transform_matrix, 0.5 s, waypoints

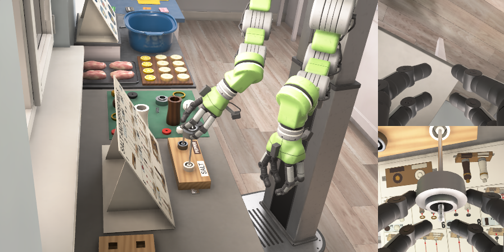R 507 192 186, 56 -23 -80, 38 92 0, 49, tips 18 -32 146, 18 33 146, -18 18 143, -18 -18 143. L 384 502 177, 0 0 -100, -26 97 0, 21, tips 18 18 147, 18 -18 147, -18 -18 146, -18 18 147. Base. Camera 994 1253 887, -36 -78 -51, -92 37 8
right matrix: -0.736 0.383 0.558 0.507 0.303 0.924 -0.234 0.192 -0.605 -0.003 -0.796 0.186; gripper: 0.049; thumb: 0.018 -0.032 0.146; index: 0.018 0.033 0.146; middle: -0.018 0.018 0.143; ring: -0.018 -0.018 0.143
left matrix: -0.965 -0.262 -0.005 0.384 -0.262 0.965 0.001 0.502 0.004 0.002 -1.000 0.177; gripper: 0.021; thumb: 0.018 0.018 0.147; index: 0.018 -0.018 0.147; middle: -0.018 -0.018 0.146; ring: -0.018 0.018 0.147
base: 0.000 0.000 0.000

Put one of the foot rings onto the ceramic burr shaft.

right matrix: -0.737 0.380 0.559 0.507 0.303 0.925 -0.230 0.192 -0.605 0.000 -0.796 0.084; gripper: 0.034; thumb: 0.018 -0.021 0.144; index: 0.018 0.018 0.143; middle: -0.018 0.017 0.143
left matrix: -0.965 -0.262 -0.005 0.384 -0.262 0.965 0.001 0.502 0.005 0.002 -1.000 0.177; index: 0.018 -0.019 0.146; middle: -0.018 -0.017 0.146
